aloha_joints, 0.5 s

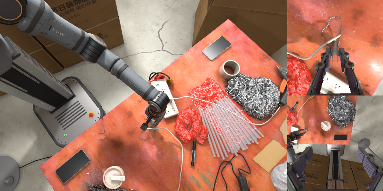R joints 108 -23 7 7 -114 25, 607 25 568, 0 0 -100, 0 -100 0, 106. L joints 18 25 63 36 -79 -86, 517 376 46, 10 -19 -98, -96 -29 -5, 21. Torso joints 761. Camera 604 264 1012, -22 16 -96, 63 77 -1
[0.313, 0.442, 1.098, 0.633, -1.387, -1.509, 0.20, 1.887, -0.397, 0.121, 0.131, -1.983, 0.431, 1.00, 0.761]

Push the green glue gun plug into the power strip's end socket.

[0.148, 0.308, 1.364, 0.111, -1.472, -1.739, 0.17, 1.884, -0.397, 0.127, 0.129, -1.985, 0.432, 1.00, 0.761]
